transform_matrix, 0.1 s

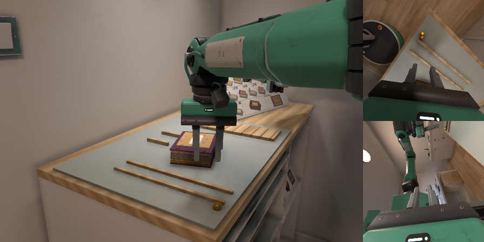R 375 60 205, -58 81 0, 0 0 -100, 22. L 398 453 87, 0 0 -100, 82 57 0, 34. Base. Camera 94 936 335, 59 -76 -29, -79 -61 0
right matrix: 0.813 0.002 -0.583 0.375 0.583 0.001 0.813 0.060 0.002 -1.000 0.000 0.205; gripper: 0.022
left matrix: -0.569 0.822 0.000 0.398 0.822 0.569 -0.001 0.453 -0.001 0.000 -1.000 0.087; gripper: 0.034
base: 0.000 0.000 0.000

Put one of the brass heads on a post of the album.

right matrix: 0.813 0.003 -0.583 0.375 0.583 0.003 0.813 0.060 0.004 -1.000 0.001 0.205
left matrix: -0.621 0.784 -0.007 0.362 0.784 0.621 0.005 0.485 0.008 -0.002 -1.000 0.074
